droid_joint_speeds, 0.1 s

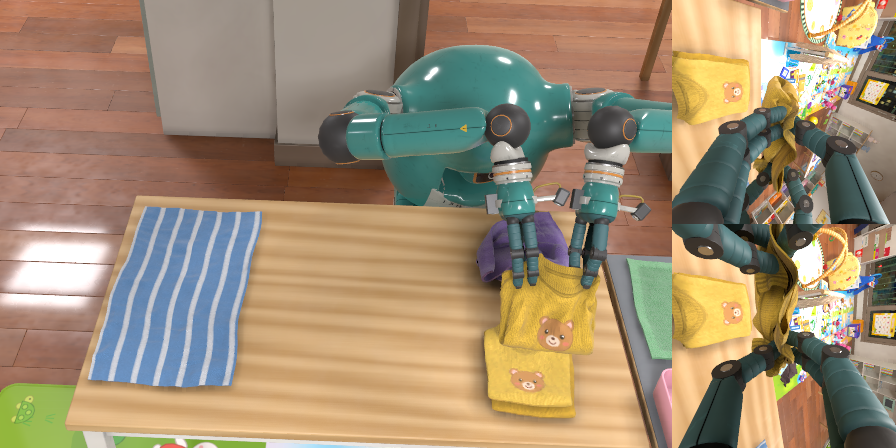R joints 152 53 -74 82 79 -86 67, 678 -50 1034, 69 9 -72, 73 -12 68, 0, tips 0 -8 145, 12 4 146, -12 10 148. L joints 152 54 -75 79 -96 80 56, 685 44 1036, 66 -19 -72, 74 -1 68, 0, tips 0 10 146, 12 -4 147, -12 -4 147. Torso joints 221. Base. Camera 1581 -403 1993, -73 5 -68, 5 100 2

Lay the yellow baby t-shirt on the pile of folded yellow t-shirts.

[-0.12, 0.01, -0.07, 0.24, -0.22, 0.06, 0.25, 1.00, 0.000, 0.000, 0.000, 0.000, 0.000, 0.000, 0.000, 0.000, 0.000, -0.17, 0.10, -0.01, 0.21, -0.12, -0.19, 0.08, 1.00, 0.000, 0.000, 0.000, 0.000, 0.000, 0.000, 0.000, 0.000, 0.000, 0.000, 0.000, 0.000, 0.00]
